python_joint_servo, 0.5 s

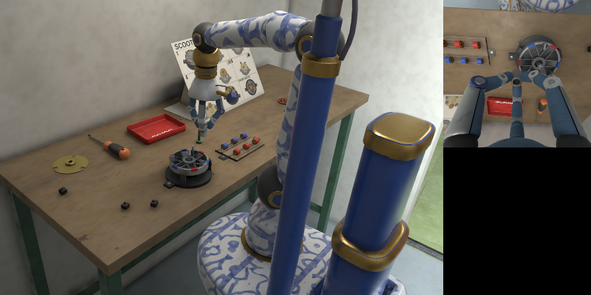R joints -31 -11 -35 115 -7 73 -66, 363 -57 142, 1 -1 -100, 45 89 -1, 15, tips 0 -16 146, 13 7 146, -14 8 146. Torso joints 414. Base. Camera -329 700 667, 55 -67 -50, -75 -66 6
arm.servo_j([-0.533, -0.189, -0.617, 2.014, -0.127, 1.276, -1.145])
arm.gripper.move(0.015)
arm.move_thumb(0.000, -0.016, 0.146)
arm.move_index(0.013, 0.007, 0.146)
arm.move_middle(-0.014, 0.008, 0.146)
torso.move(0.414)
base.move(0.000, 0.000, 0.000)

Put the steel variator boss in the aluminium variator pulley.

arm.servo_j([-0.574, -0.196, -0.514, 2.067, -0.104, 1.243, -1.006])
arm.gripper.move(0.001)
arm.move_thumb(0.000, -0.013, 0.145)
arm.move_index(0.009, 0.004, 0.143)
arm.move_middle(-0.010, 0.005, 0.144)
